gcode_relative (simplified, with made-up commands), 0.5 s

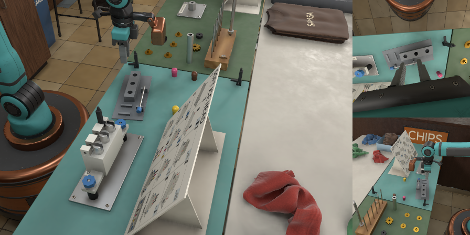R 570 39 956, -5 -1 -100, -26 97 0, 30. Camera 1051 -753 1572, -25 67 -70, 93 36 0

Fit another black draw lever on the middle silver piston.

G91 G1 X-27.7 Y101.2 Z-33.4 A0.3 B-2.1 C3.0 S29.8
